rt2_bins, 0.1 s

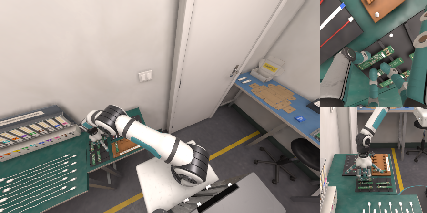R 546 450 833, 0 0 -100, -2 100 0, 28, tips 0 -22 146, 113 -37 129, 13 18 146, -13 18 147, -113 -37 129. Base. Camera 13 160 1731, 58 -26 -77, -40 -92 0

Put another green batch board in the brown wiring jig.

0 127 128 125 127 128 126 208 128 128 128 128 128 128 128 128 128 128 128 128 128 128 128 128 128 128
